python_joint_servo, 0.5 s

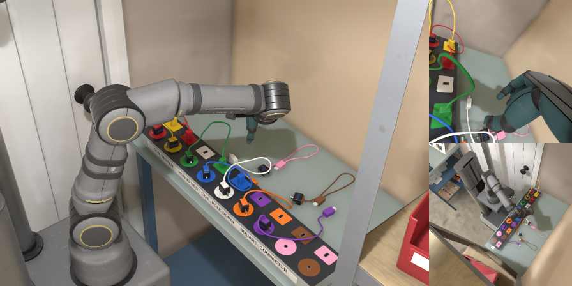R joints 26 9 7 95 40 73 -76, 463 -19 989, -9 13 -99, 66 75 4, 21, tips 12 16 104, 13 62 105, 5 36 62. Torso joints 432. Base. Camera -251 -778 1838, 48 59 -65, 78 -62 1
arm.servo_j([0.456, 0.149, 0.119, 1.652, 0.702, 1.270, -1.334])
arm.gripper.move(0.021)
arm.move_thumb(0.012, 0.016, 0.104)
arm.move_index(0.013, 0.062, 0.105)
arm.move_middle(0.005, 0.036, 0.062)
torso.move(0.432)
base.move(0.000, 0.000, 0.000)

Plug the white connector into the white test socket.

arm.servo_j([0.422, 0.135, 0.102, 1.748, 0.722, 1.111, -0.959])
